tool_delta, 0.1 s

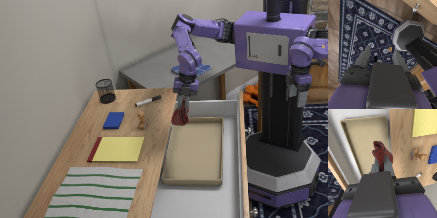R -36 812 1154, -23 96 -13, -97 -22 10, 15. L 405 804 1120, -2 100 0, -13 0 99, 65. Base. Camera 1093, -8 57 82, 99 14 0

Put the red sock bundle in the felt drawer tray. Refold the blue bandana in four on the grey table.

R538490547495501506493 L473479498501498496500 B500500500
